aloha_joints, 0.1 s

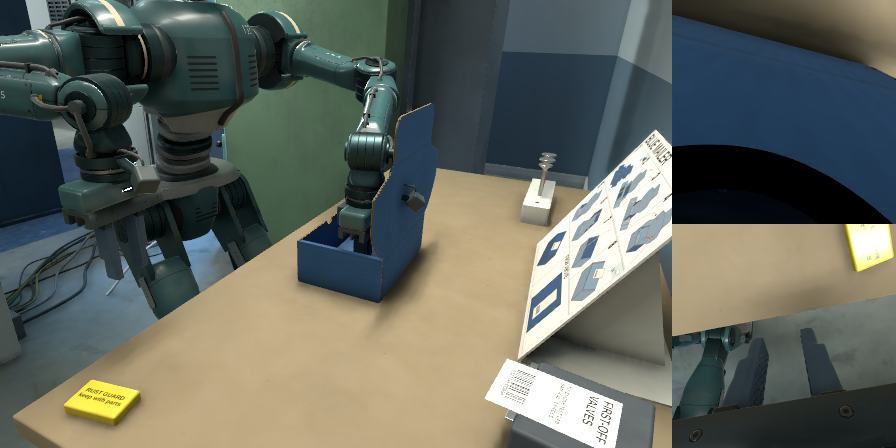R joints 86 85 -92 119 86 -83 22, 359 -384 922, 1 1 -100, 21 -98 -1, 30. L joints 82 -1 -104 61 89 -74 75, 507 -41 828, 0 0 -100, 21 -98 0, 9. Torso joints 390. Base. Camera 903 -646 1210, -56 74 -39, 79 61 2
[1.430, -0.011, -1.807, 1.067, 1.554, -1.296, 1.309, 0.08, 1.494, 1.483, -1.610, 2.071, 1.508, -1.456, 0.379, 0.27, 0.390, 0.000, 0.000, 0.000]

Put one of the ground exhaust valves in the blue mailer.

[1.408, -0.017, -1.816, 1.047, 1.535, -1.277, 1.302, 0.00, 1.494, 1.483, -1.610, 2.071, 1.508, -1.456, 0.379, 0.27, 0.390, 0.000, 0.000, 0.000]
